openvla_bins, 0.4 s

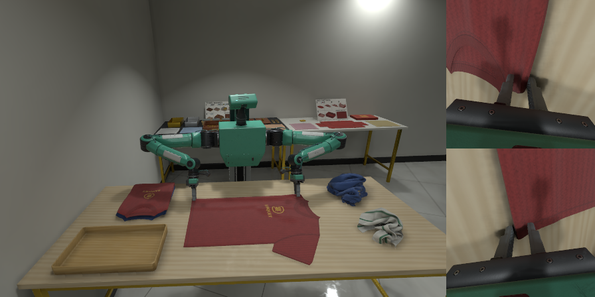R -174 300 1433, 4 100 -3, 1 -3 -100, 25. L 449 277 1436, 4 100 -3, -1 3 100, 24. Base. Camera 797, -3 -94 -35

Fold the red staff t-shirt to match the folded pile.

127 107 140 128 128 128 57 127 107 140 128 128 128 56 128 128 128
